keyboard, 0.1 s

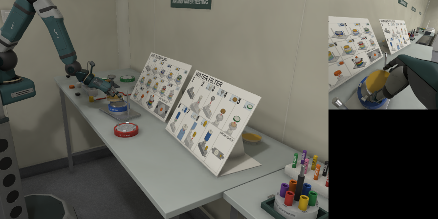R -251 459 1396, 41 77 49, 76 0 -64, 56, tips 15 0 125, 15 96 126, 6 45 63. Base. Camera 1412, 0 36 93, 100 0 0

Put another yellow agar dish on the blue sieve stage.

> d4 f6 w6 q1 x15
